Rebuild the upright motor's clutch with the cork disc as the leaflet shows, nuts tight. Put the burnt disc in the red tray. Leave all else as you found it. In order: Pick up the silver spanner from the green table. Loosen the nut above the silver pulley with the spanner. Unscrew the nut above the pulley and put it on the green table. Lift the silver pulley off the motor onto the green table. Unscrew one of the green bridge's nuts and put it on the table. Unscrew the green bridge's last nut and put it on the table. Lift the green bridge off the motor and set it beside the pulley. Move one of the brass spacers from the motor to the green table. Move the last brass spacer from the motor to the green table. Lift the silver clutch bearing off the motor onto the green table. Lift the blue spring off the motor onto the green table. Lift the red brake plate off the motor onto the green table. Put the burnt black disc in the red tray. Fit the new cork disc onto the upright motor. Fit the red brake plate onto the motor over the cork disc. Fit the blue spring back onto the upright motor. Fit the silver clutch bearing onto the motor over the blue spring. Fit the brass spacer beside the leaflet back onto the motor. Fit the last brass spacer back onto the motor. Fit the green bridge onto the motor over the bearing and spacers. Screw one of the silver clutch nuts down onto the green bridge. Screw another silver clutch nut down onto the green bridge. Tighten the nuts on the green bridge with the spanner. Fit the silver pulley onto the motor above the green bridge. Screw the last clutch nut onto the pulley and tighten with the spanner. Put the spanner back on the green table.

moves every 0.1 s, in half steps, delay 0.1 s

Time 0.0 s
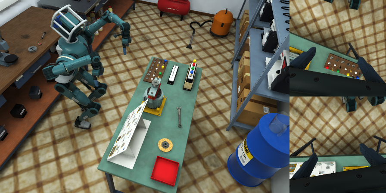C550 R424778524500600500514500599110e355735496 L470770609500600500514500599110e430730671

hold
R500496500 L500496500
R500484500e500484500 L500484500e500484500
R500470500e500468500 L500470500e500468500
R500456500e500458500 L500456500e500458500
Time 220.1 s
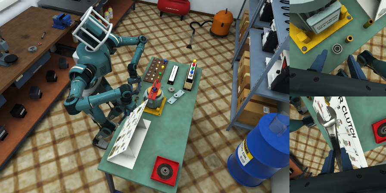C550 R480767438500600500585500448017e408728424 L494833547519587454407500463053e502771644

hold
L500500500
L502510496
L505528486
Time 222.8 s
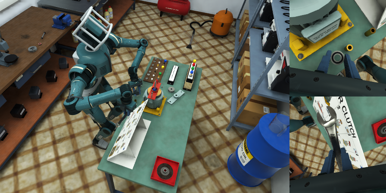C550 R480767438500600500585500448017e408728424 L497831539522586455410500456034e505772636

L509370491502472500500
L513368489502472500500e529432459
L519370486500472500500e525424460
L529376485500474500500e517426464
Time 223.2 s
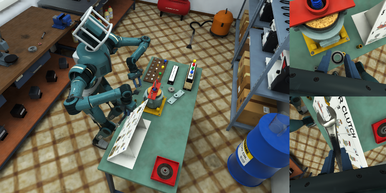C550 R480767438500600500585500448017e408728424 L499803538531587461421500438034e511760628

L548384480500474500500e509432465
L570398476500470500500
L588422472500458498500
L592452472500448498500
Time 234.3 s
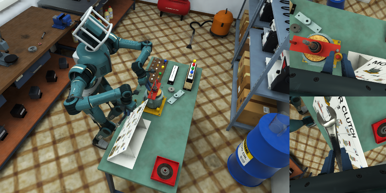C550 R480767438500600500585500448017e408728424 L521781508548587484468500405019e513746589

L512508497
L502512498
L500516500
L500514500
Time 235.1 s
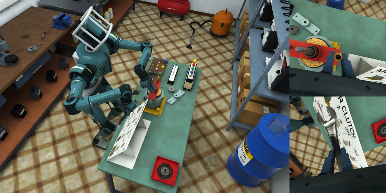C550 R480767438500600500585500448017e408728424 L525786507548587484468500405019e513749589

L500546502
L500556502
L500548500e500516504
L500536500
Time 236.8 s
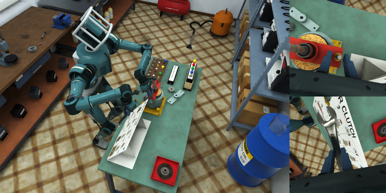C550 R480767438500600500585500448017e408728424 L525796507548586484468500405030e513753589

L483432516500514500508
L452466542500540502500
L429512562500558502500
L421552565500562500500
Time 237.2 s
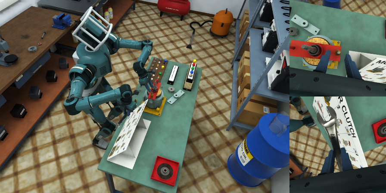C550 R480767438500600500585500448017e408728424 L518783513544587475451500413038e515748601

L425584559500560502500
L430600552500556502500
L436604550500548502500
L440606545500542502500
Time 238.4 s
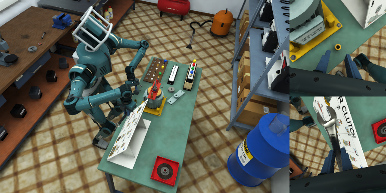C550 R480767438500600500585500448017e408728424 L490830536519586453407501463038e507774631

hold
L503516492
L508536481
L510550475
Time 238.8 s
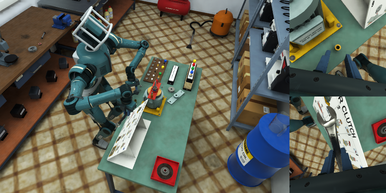C550 R480767439500600500585500448017e408728424 L491831535518587453407500463038e507775630

L510552473e500524472
L508544477
L507532483
L503516492
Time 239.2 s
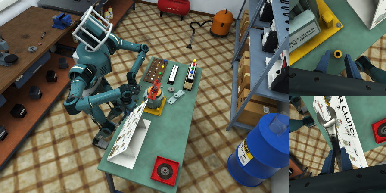C550 R480767438500600500585500448017e408728424 L493842529518587454407500463038e506780625

hold
hold
L500498502500500498462
hold
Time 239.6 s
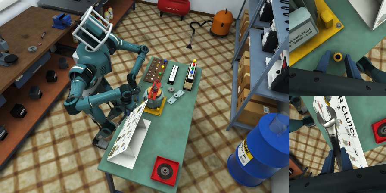C550 R480767438500600500585500448017e408728424 L493844528518587454407500463038e506781624

L500500500
hold
hold
hold
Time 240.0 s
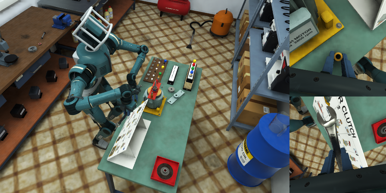C550 R480767438500600500585500448017e408728424 L493844528519587454407500463019e506781624

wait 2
L500482500
L502458502
L509426511500494500500
L516400523500486500500e516442519
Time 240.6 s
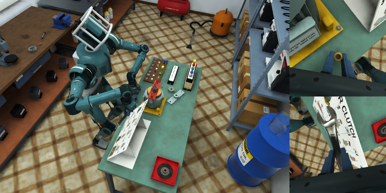C550 R480767438500600500585500448017e408728424 L493838529519587454407500463019e507779624

L523386528500480500500
L527386530500478502500
L533386531502476502500
L539384533502472500500
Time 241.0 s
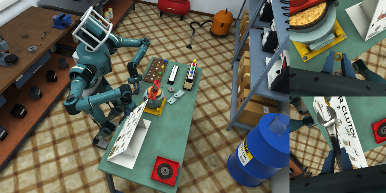C550 R480767438500600500585500448017e408728424 L498814535525587457414499449019e509767629

L547390532500466500500e504432518
L559394533500460498500
L573404532500454498500
L585416529500452500500
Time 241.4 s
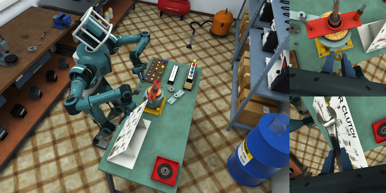C550 R480767438500600500585500448017e408729424 L512788543537586466433500425019e510751634

L592442524502452500500
L590466518502454500500
L571492512500460498500
L545512508500468498500
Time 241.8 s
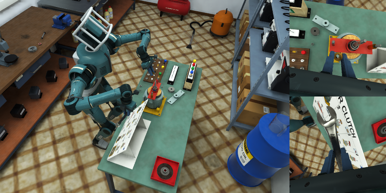C550 R480767438500600500585500448017e408728424 L528779547545587479459500409019e510747632

L520514504500482498500
hold
hold
L500500500
L504500498
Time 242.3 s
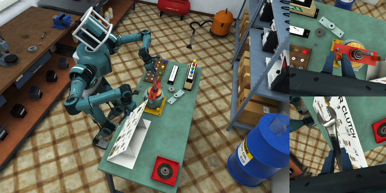C550 R480767438500600500585500448017e408728424 L532781548548587484469500405019e511747630

L522502494
L535506489
L529508491
L512508495
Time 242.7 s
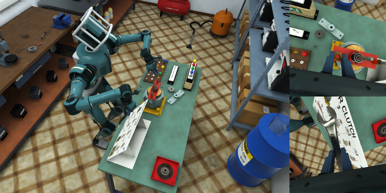C550 R480767438500600500585500448017e408728424 L536782547547587485469500405019e511748629

L502512500
L500516500
L500514500
hold
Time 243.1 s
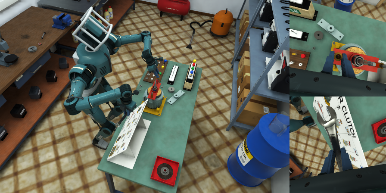C550 R480767438500600500585500448017e408728424 L538785546548587484469500405019e512749629

hold
hold
L500522500
L500546500e499512506
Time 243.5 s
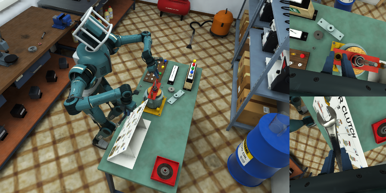C550 R480767438500600500585500448017e408728424 L538786546548586484469500405019e512750629

L500556502e498516502
L498548502e498520500
L498536500
L500524500
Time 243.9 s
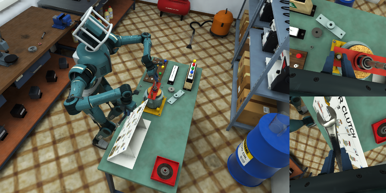C550 R480767438500600500585500448017e408728424 L538797546548587484469500405019e511754630

L500514500
hold
hold
L500500500500500500511
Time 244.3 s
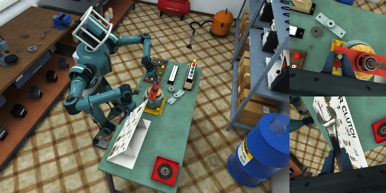C550 R480767438500600500585500448017e408728424 L538799546548586484469500405019e511755630

hold
hold
hold
L500496500
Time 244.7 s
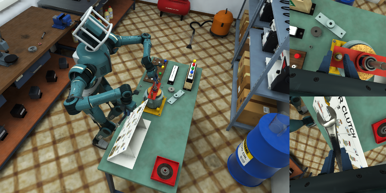C550 R480767438500600500585500448017e408728424 L538799546548586484469500405030e511755630

L500474500
L500448500
L500428500
L508422501502504500534
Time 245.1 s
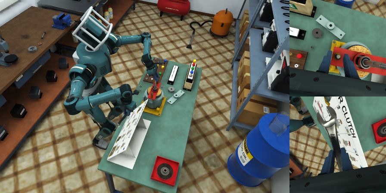C550 R480767438500600500585500448017e408728424 L538792546548586484469500405030e511753630

L547442506500520502500
L585476511500536502500
L606520519500538500500
L606558521498532500500
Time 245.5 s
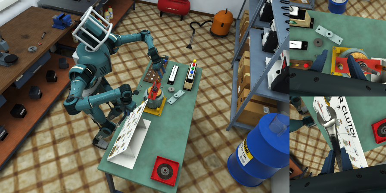C550 R480767438500600500585500448017e408728424 L550782548544587477453500412057e511749632

L598584522498524498500
L588600518500518498500
L571614512500516498500e501544486
L555620505500514500500e502544478
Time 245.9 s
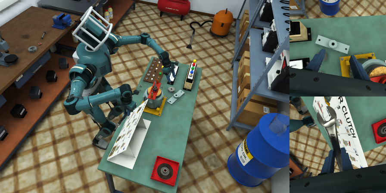C550 R480767439500600500585500448017e408728424 L570800552539587469439500421064e510756633

L536622501500512498500e500546478
L522614494500510498500
L510590495
L504560496500504500500
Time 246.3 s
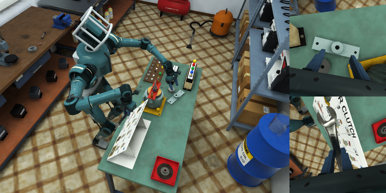C550 R480767438500600500585500448017e408728424 L578825551537587466432500426064e510766628

L502530498
L500512500
hold
hold
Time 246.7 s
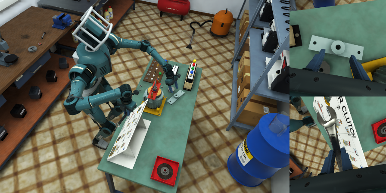C550 R480767438500600500585500448017e408728424 L578830551536587466431500427064e510770626

L507516491
L517536484
L520550478
L522548480
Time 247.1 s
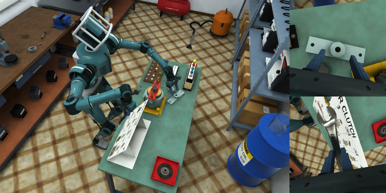C550 R480767438500600500585500448017e408728424 L580835549536587466431500427064e510772622

L519542482
L515530487500500498500
L507518493
hold
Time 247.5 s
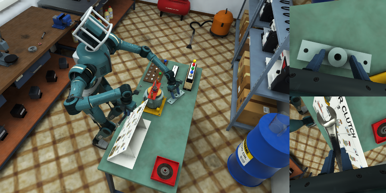C550 R480767438500600500585500448017e408728424 L584844545536587466431500427064e510776612

hold
L500498500500500500460
L500498500500500500460
L500500500500500500460
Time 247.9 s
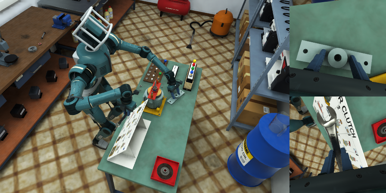C550 R480767438500600500585500448017e408728424 L584844545536587466431500427057e510776612

L500500500500500500460
L500500500500500500460
L500500500500500500490
L500500500500500500490
L500500500500500500490
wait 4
L500480500
L498456500
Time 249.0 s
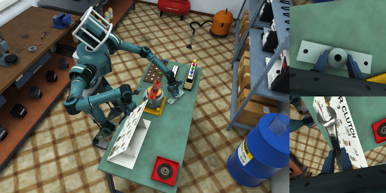C550 R480767438500600500585500448017e408728424 L584844545536587466431500427046e510776612

L493416493500498500500
L481386486500496500500
L476368482498494500500
L472368482498492500500
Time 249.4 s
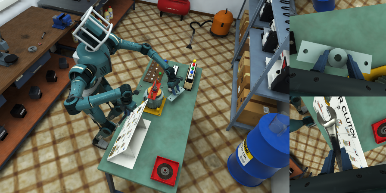C550 R480767438500600500585500448017e408728424 L581825543537587467433500426046e512766619

L470368481500492500500
L466368479500492500500
L458372478500490500500
L450374478500488500500
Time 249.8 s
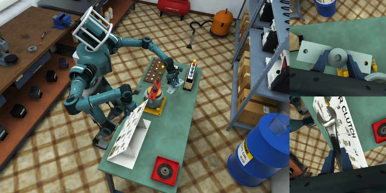C550 R480767438500600500585500448017e408728424 L576801540538587469437500423046e513757620

L438384477500486500500
L423394475500484500500
L405410474500482500500e499448488
L392428477500480500500e497448488
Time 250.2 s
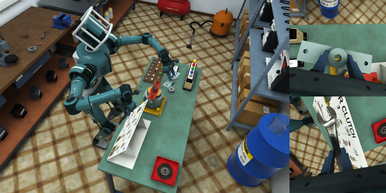C550 R480767438500600500585500448017e408728424 L560774535542587474447500415046e514743618

L380446484500480500500
L375462489500480500500
L379488491500482500500
L389510492500484500500
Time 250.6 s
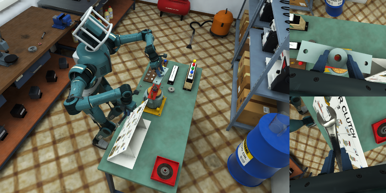C550 R480767438500600500585500448017e408728424 L538765532545587479458500409046e513737616

L419524493500488500500
L453528496500490500500
L480522498
hold
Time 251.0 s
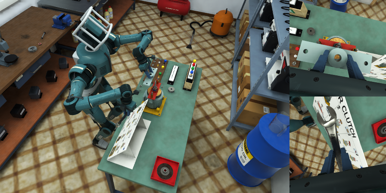C550 R480767438500600500585500448017e408728424 L520770531548586484468500405046e514737610

hold
hold
L514498495
L529500489
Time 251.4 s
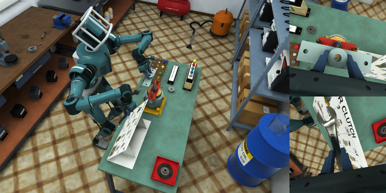C550 R480767438500600500585500448017e408728424 L520770531547587484468500405046e514737610

L537502487
L537502487
L535500489
L531500489
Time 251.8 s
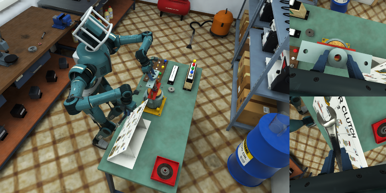C550 R480767438500600500585500448017e408728424 L527771528547587484468500405046e514738609

L520502494
L508506497
L502510500
L500518500
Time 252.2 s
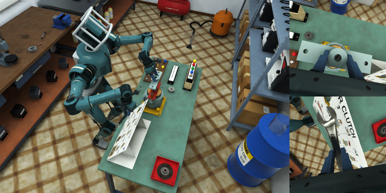C550 R480767438500600500585500448017e408728424 L532772526547587484468500405046e514739608

L498532500
L498542500
L500540502
L498532502
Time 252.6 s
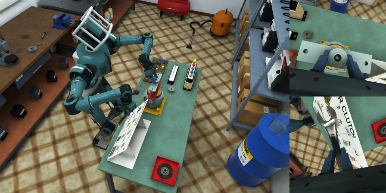C550 R480767438500600500585500448017e408728424 L532779526547587484468500405046e515742609

L498522500
L498518500
L500508500
hold
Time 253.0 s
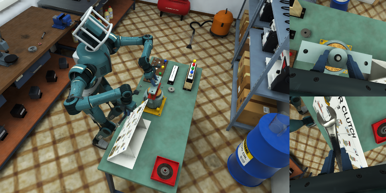C550 R480767438500600500585500448017e408728424 L532785526547587484468500405046e515745609

hold
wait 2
L498510500
L498522500
L498524500
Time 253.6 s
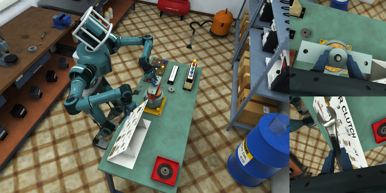C550 R480767438500600500585500448017e408728424 L532786526547587484468500405046e515746609

L500518502
L498510502
hold
hold
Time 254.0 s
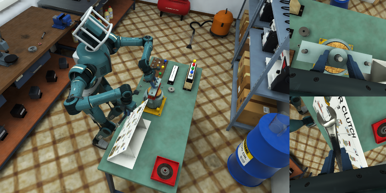C550 R480767438500600500585500448017e408728424 L532791526547587484468500405046e515748610

hold
L500502500502500500511
hold
hold
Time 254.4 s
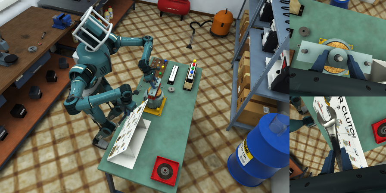C550 R480767438500600500585500448017e408728424 L532791526548586484468500405057e515748609

L500500500
L500484500
L500454500
L500426500e498458498
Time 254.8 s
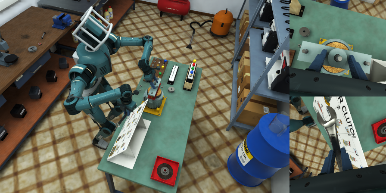C550 R480767438500600500585500448017e408728424 L532789526548587484468500405057e515748609

L500408498e496446496
L483422516503516506478e496464522
L452460548505548514500e492490571
L430510574510576519500e487518604
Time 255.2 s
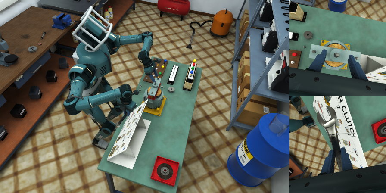C550 R480767438500600500585500448017e408728424 L529772529544588481459501409051e514739610

L424554577516592523500e483542604
L432590570522598520500
L447610563523596516500
L459618558523590512500
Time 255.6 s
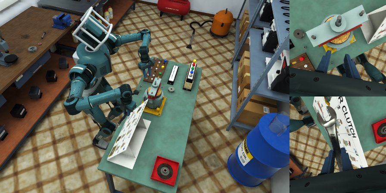C550 R480767438500600500585500448017e408728424 L515785544515595474412502453035e511746631

L465626555523586508500
L470626551522580504500
L474622548520574500500
L476616546518566496500e491536509
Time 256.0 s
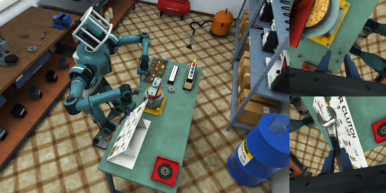C550 R480767438500600500585500448017e408728424 L508812555498599487401500513035e508758637

L476612542516558495500e492532503
L479592534512546495500
L484568523508534495500
L491540515506520495500
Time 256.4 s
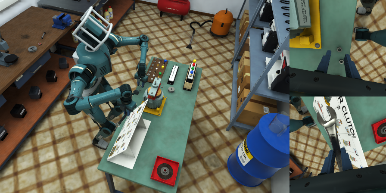C550 R480767438500600500585500448017e408728424 L503834564499600499414500550035e506765638

hold
L500502502500500500500
L500498500
hold
